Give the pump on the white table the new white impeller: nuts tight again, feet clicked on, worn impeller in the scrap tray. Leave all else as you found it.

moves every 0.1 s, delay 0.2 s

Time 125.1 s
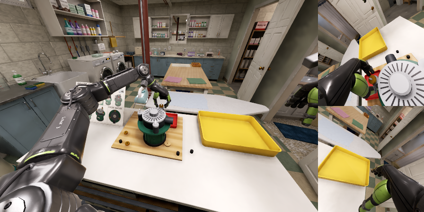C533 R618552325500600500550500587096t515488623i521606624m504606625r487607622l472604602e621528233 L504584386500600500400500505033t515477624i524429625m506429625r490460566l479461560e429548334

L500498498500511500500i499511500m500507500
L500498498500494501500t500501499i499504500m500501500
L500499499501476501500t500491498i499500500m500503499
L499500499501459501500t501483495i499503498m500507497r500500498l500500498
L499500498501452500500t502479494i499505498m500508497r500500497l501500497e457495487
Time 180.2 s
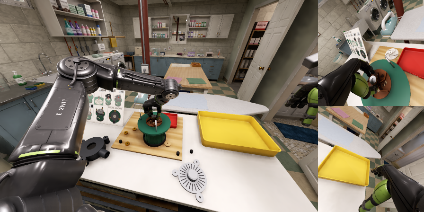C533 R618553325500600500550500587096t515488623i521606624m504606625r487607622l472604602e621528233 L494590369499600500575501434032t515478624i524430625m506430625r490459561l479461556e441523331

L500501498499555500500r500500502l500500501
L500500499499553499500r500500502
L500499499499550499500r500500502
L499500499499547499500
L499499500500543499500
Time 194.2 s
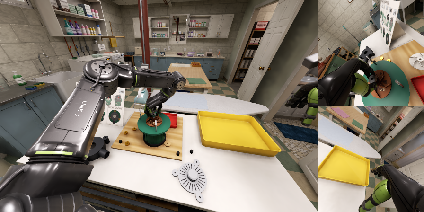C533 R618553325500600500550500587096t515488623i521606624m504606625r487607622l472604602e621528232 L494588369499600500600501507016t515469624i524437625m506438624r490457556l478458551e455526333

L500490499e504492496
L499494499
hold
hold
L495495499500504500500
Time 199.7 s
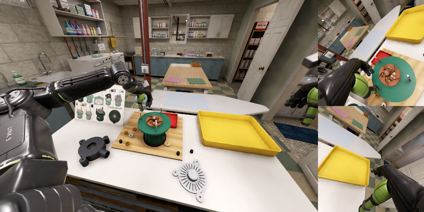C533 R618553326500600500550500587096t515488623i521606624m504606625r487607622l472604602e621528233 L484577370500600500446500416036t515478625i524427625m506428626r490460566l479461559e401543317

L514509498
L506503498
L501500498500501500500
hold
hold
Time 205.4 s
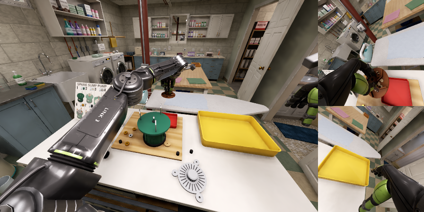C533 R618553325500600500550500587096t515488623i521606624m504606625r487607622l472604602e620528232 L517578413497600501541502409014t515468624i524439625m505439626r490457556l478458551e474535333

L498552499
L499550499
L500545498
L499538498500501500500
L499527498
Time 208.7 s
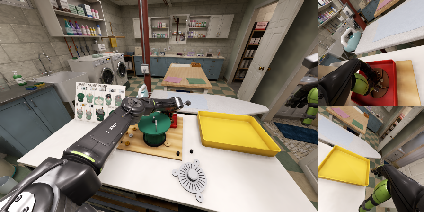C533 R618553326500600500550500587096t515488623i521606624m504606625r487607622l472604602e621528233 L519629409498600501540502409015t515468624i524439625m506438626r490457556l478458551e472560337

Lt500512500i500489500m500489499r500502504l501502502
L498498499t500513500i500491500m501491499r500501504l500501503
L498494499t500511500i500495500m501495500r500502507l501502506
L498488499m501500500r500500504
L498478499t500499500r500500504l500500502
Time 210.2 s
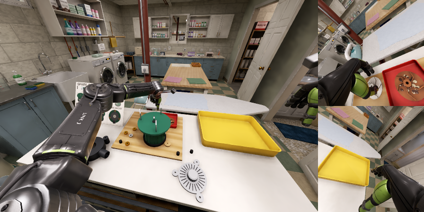C533 R618552325500600500550500587096t515488623i521606624m504606625r487607622l472604602e621528232 L497607417499600501500501400037t515479624i524427626m506427625r490460566l479461559e442547337

L477521507499526500500
L485517505500519500500
L491512502501512500500
L496505499500507500500
L498501499500502500500
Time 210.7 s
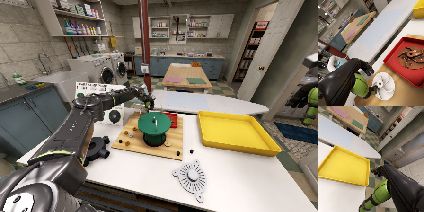C533 R618552325500600500550500587096t515488623i521606624m504606625r487607622l472604602e621528232 L483618422500600499454499411037t515479624i524427626m506427625r490460566l479461559e433558336

hold
hold
hold
L500498498
L500498497500501500500
L501498496500504500500
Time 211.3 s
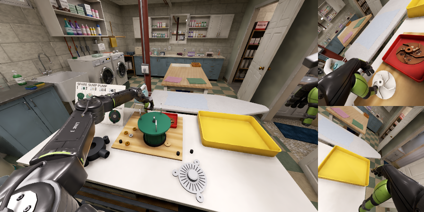C533 R618552325500600500550500587096t515488623i521606624m504606625r487607622l472604602e621528232 L481620423500600500446500416037t515479624i524427626m506427625r490460566l479461559e433560336

L502499495500507500500
L503502493500511500500
L503506492500511499500
L501514494500507500500
L500519497t500491500i500510500m500510500
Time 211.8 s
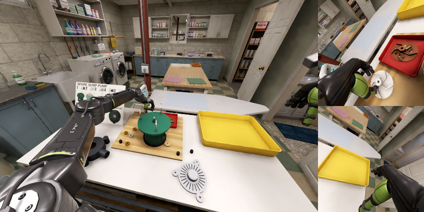C533 R618552325500600500550500587096t515488623i521606624m504606625r487607622l472604602e621528232 L482621421500600500436500423037t515479624i524427626m506427625r490460566l479461559e432561336

L501517498t500488500i500513500m500512500
L500511499t500488500i500513500m500513500
L500504499t500496500m500506500
Lt500496498i499502499m500503498
Lt501487495i498504497m499506496r500500498l500500498
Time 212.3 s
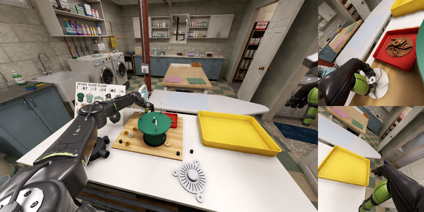C533 R618552325500600500550500587096t515488623i521606624m504606625r487607622l472604602e621528232 L482629420500600500433500426017t515470625i524439626m507438626r490460566l479461559e434566336

Lt502479492i498508496m499509495r500500497
Ll501500497
Lm500510496r500500497
Lt501481494r500500497l501499498
L500496498m500511496l500500498
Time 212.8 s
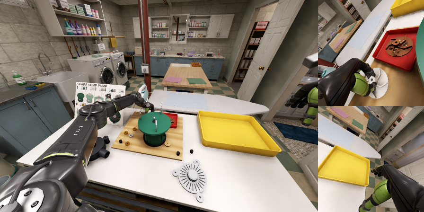C533 R618552325500600500550500587096t515488623i521606624m504606625r487607622l472604602e621528233 L482630420500600500433500426014t516469624i524441625m506438625r490460563l479461556e434566336

L500491498r500500497l500500498e501493501
L500486498
L500484499m499511495r500499497l500499498
L500487498
L500491498
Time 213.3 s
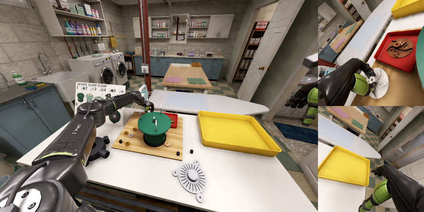C533 R618553325500600500550500587096t515488623i521606624m504606625r487607622l472604602e621528232 L482626420500600500433500426014t516469624i524441625m507438626r490460559l479460554e433564336

Lr500499499l500499499
hold
hold
Lr500499499l500499499
hold
L501498498
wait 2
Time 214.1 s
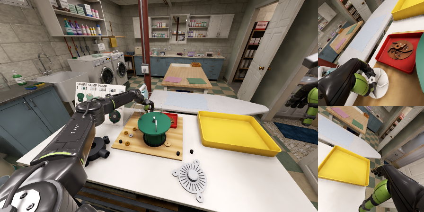C533 R618553325500600500550500587096t515488623i521606624m504606625r487607622l472604602e621528232 L482624420500600500433500426014t516469624i524441625m506438625r490458556l478458551e432563336

L501499499
hold
L500498498
L500493498t500481494r499499500
L500487498
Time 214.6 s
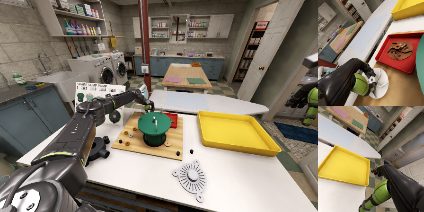C533 R618553325500600500550500587096t515488623i521606624m504606625r487607622l472604602e621528232 L483624420500600500433500426014t516469624i524441625m506438625r490458556l478458551e433563336

L500475497501499500500
L500463496501498500500
L501453494500498500500
L502448491500498500500e495476499
L503446488e494474497
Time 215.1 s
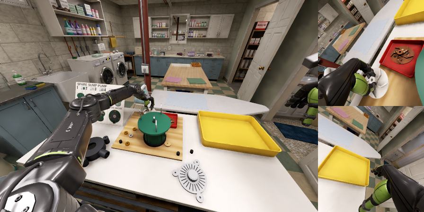C533 R618552325500600500550500587096t515488623i521606624m504606625r487607622l472604602e621528232 L483611419500600501435500424014t515469624i524441625m506438625r490457556l478458551e430558335

L502447486500498500500e494476496
L504449482500498501500e493477493
L505449478501498501500
L506453472500498500500
L508457467500498500500
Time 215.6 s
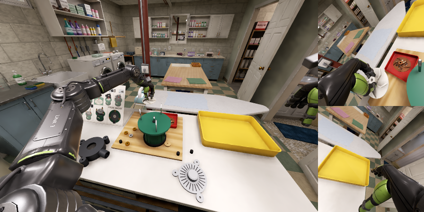C533 R618553325500600500550500587096t515488623i521606624m504606625r487607622l472604602e621528232 L484583412499600502437501422014t515469624i524441625m506438625r490457556l478458551e425545332

L509463462
L511469456500499500500
L512481451500498500500
L512493449500498501500e486494490
L512510451499498501500e488498492
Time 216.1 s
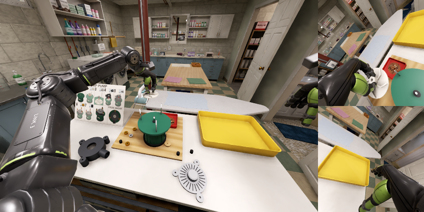C533 R618553325500600500550500587096t515488623i521606624m504606625r487607622l472604602e621528233 L489563392499600503440502420014t515469624i524441625m506438625r490457556l478458551e417537327

L511524456t501481493i499507498m499512494
L508534468499499500500
L505537479500499500500
L502529489500499500500
L501519494
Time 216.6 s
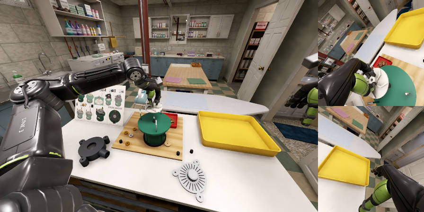C533 R618553326500600500550500587096t515488623i521606624m504606625r487607622l472604602e621528233 L494574371498600504443502418014t515469624i524441625m506438625r490457556l478458551e410538323

L500509497
hold
hold
hold
hold
hold
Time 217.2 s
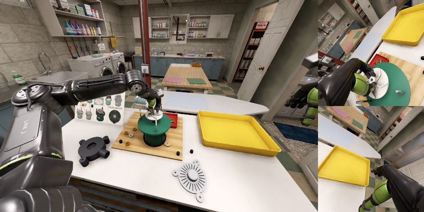C533 R618553326500600500550500587096t515488623i521606624m504606625r487607622l472604602e621528233 L495581369498600503443501418014t515469624i524441625m506438625r490457556l478458551e408541323

L500499499
hold
L500499500
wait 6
L499502498500500499500
L499505497499500498500
L499505497
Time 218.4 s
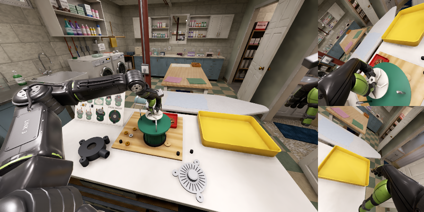C533 R618553326500600500550500587096t515488623i521606624m504606625r487607622l472604602e621528233 L495581369498600503443501418014t515469624i524441625m506438625r490457556l478458551e409541323

L499504498
L499504499
L500504499
hold
hold
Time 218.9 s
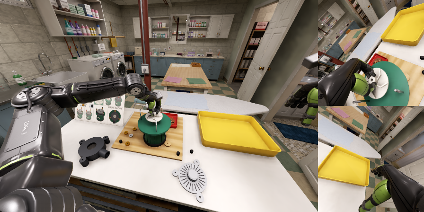C533 R618553326500600500550500587096t515488623i521606624m504606625r487607622l472604602e621528233 L494585368499600503443502418014t515469624i524441625m506438625r490457556l478458551e407543322

hold
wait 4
L500502499
L499506498t500481494
L499511498
L500513499e499501500
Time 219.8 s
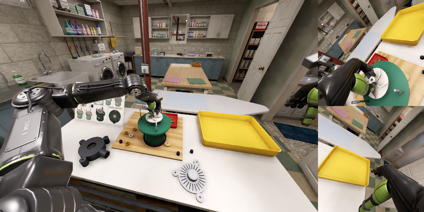C533 R618553326500600500550500587096t515488623i521606624m504606625r487607622l472604602e621528233 L495586368499600502443502418014t515469624i524441625m506438625r490457556l478458551e407543323

L500512498
L499508498
L499506499
L499504499
L499502498
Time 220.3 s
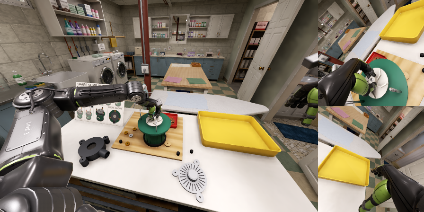C533 R618553326500600500550500587096t515488623i521606624m504606625r487607622l472604602e621528233 L494592368499600503443502418014t514468624i524441625m506438625r490457556l478458551e407545322

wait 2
Lt500486496i499505499m500510496
Lt500495499i499502500m500504499
L499499499t500501500i500499500m500499500
Lt500503500i500497500m500497500
Lt500505500i500495500m500495500
Lt500510500i500488499m500490499r500502503l501502503
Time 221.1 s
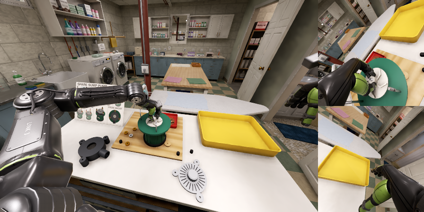C533 R618553325500600500550500587096t515488623i521606624m504606625r487607622l472604602e621528233 L494593368499600503443502418016t514469624i524440626m506436626r490457556l478458551e407545323

L500499499t501508500i499487499m500493499r500501503l501503504
Lm500497500r500502507l500501504
Lt501501500i500498500r500500504l500501502
Li500502501r500500504l500500502
Lm501500500r500500502
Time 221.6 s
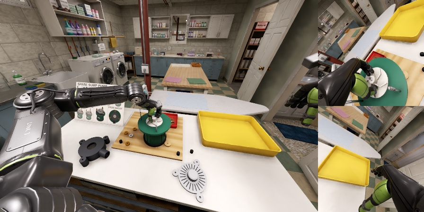C533 R618553326500600500550500587096t515488623i521606624m504606625r487607622l472604602e621528233 L494594368499600502443502418037t515479624i523426625m506427625r490459560l478460554e407545323

Lr500500502l501500502
Lr500500502
Ll500500502
L500498499r500501501l500500502
L500493499
L499486499
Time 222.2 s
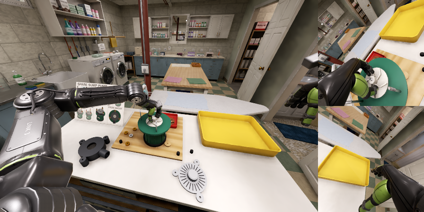C533 R618553326500600500550500587096t515488623i521606624m504606625r487607622l472604602e621528233 L494593368499600502443502418036t515479624i524428626m507428625r490459565l478460558e407545323

L493475499500499500500
L486465500500498500500
L477459501500498499500
L469459502499498500500
L460469503499498500500
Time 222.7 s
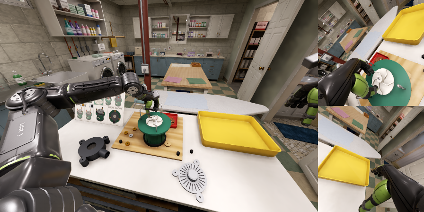C533 R618553326500600500550500587096t515488623i521606624m504606625r487607622l472604602e621528233 L490581369499600503445502417036t515479624i524428626m507427625r490460566l478460559e405543321

L455483503499498500500
L455505503499498500500
L459524502500498500500
L468539501500497500500
L477546501
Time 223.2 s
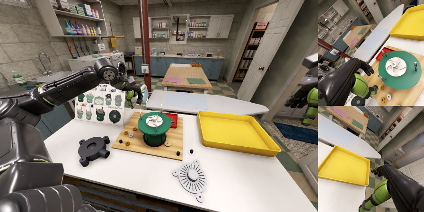C533 R618553326500600500550500587096t515488623i521606624m504606625r487607622l472604602e621528233 L467574371500600501448501414036t515479624i523428626m507427625r490460566l478460559e394547311

L483550500499498501500
L488551499499497500500
L492551499500497500500
L494551498500498500500
L496547498500498500500
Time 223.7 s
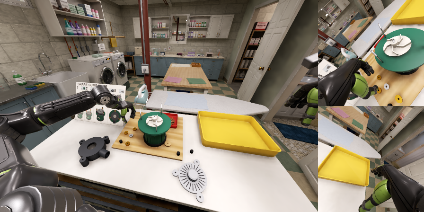C533 R618553326500600500550500587096t515488623i521606624m504606625r487607622l472604602e621528233 L456600372500600500453500412036t515479624i523428626m507427625r490460566l478460559e386556301

L497540498
L499527498501499500500
L500516499
L500507499500499500500
hold
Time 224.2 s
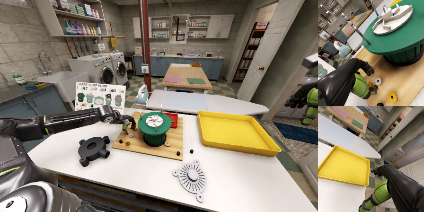C533 R618553326500600500550500587096t515488623i521606624m504606625r487607622l472604602e621528233 L455622372500600500455500411036t515479624i523428626m507427625r490460566l478460559e386558301

hold
hold
L501502499500501500500
L501507499500502500500
L501513499500504500500
L501515499501505500500t500495500i500506500m500506500
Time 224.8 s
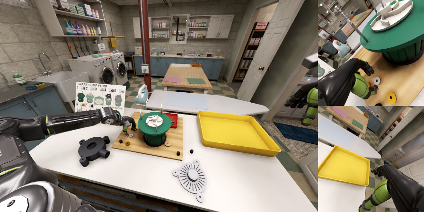C533 R618553326500600500550500587096t515488623i521606624m504606625r487607622l472604602e621528233 L455625372500600500455500411036t515479624i523428626m507427625r490460566l478460559e387558302

L501513499501504500500t500489500i500512500m500512500
L501509498500503499500t500489500i500513500m500512500
L500504498t500491500i500506500m500506500
Lt500498499i500501499m499502499
Lt501490497i499504498m499506497r500500498l501500499
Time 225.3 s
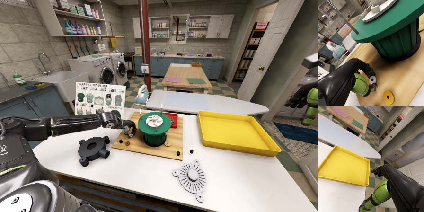C533 R618553326500600500550500587096t515488623i521606624m504606625r487607622l472604602e621528233 L455632372501600500449500414019t515471625i524439626m507437626r490460566l478460559e388559303

Lt502482494i498509497m499510495r500500497l501500497
L500500499t502480493i498509497m500511495
L500498499t501487496i499506498m500507497r500500497l501500498
L500493499t500487496m500507497r500500497l501500498
L500488499t500488496l500500498
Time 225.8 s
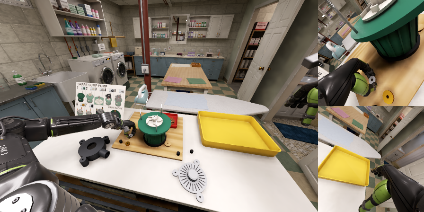C533 R618553326500600500550500587096t515488623i521606624m504606625r487607622l472604602e621528233 L455632372501600500449500414016t516470624i523439625m506437625r490460563l479460557e388559303

L501485499i499505498r500500497l500500498
L501486499t500487496l500500498
L501490499r500499497l500499498
hold
hold
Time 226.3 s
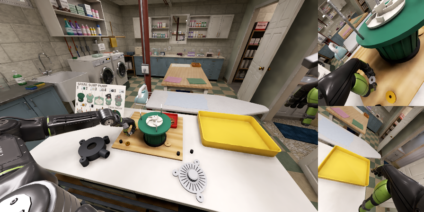C533 R618553326500600500550500587096t515488623i521606624m504606625r487607622l472604602e621528233 L455626372501600500449500414017t515470624i523439625m506437625r490460559l479460553e387558302

Lr500499499l500499498
L500498499
L501493499500497500500
L501486499500491500500r500499499
L501475499500484501500
L501464498501477501500
L503455499501470501500t500486496r499499499
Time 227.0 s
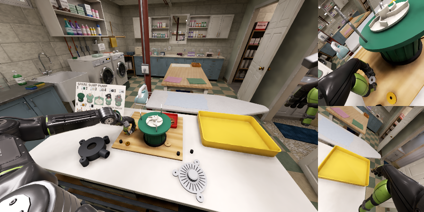C533 R618553326500600500550500587096t515488623i521606624m504606625r487607622l472604602e621528233 L455623372501600500454500411017t515470624i523439625m506437625r490458557l478458551e387558302

L504450499500466500500t500484495i499506498m500509497
L506448499500464500500t501482494i499507498m499510496
L507448499500464501500t501481494i499508498e526480530
L510447499500464502500e532475534
L512448499500464502500
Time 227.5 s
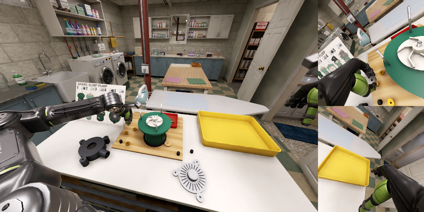C533 R618553326500600500550500587096t515488623i521606624m504606625r487607622l472604602e621528233 L456600372501600501509501400017t515470624i523439625m506437625r490457556l478458551e391555308

L516456497500468501500
L519463497500472501500e538473524
L524470497499473500500e543457517
L534477497500469500500e554444512
L541487496501465501500e566448509
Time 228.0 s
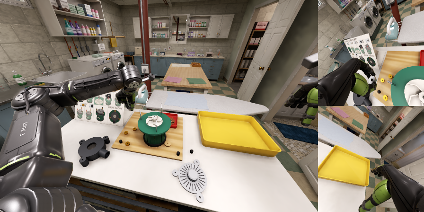C533 R618553326500600500550500587096t515488623i521606624m504606625r487607622l472604602e621528233 L463576371500600501566501425016t515469624i524440625m506437625r489457556l478458551e409541323

L544503496501464501500e570467510
L542517496501465500500e565488511
L535524497501469500500e556502510
L526523498500475500500e543508507
L516515498500483499500e528508505
